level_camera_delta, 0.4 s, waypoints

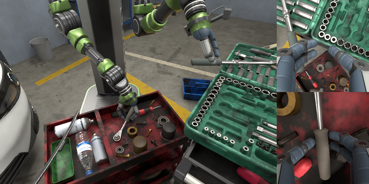R -61 662 563, -6 98 -16, -94 0 35, 26, tips 0 -24 145, 12 20 146, -12 19 146. L 242 271 482, 52 84 -13, -31 5 -95, 21, tips 0 19 146, 12 -18 147, -12 -18 146. Camera 1205, -1 66 75, 100 1 0

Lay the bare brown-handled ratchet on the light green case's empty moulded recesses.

R494449499494501493511t500496500i500507500m500508500 L431491509522567441499t500501500i500501500m500500500
